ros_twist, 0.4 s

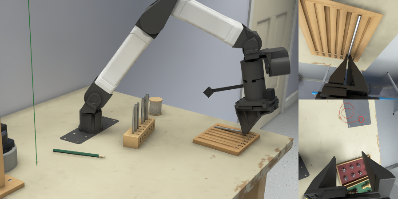R 266 -339 123, 32 27 -91, 95 -9 31, 75. L 452 477 29, 23 -1 -97, 8 100 1, 6. Camera 807 -725 544, -45 83 -34, 87 49 3

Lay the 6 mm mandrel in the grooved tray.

right_twist: {linear: {x: 0.000, y: 0.000, z: 0.000}, angular: {x: 0.00, y: 0.00, z: 0.00}}
right_gripper: {position: 0.075}
left_twist: {linear: {x: -0.001, y: 0.000, z: -0.005}, angular: {x: 0.00, y: 0.01, z: 0.00}}
left_gripper: {position: 0.021}
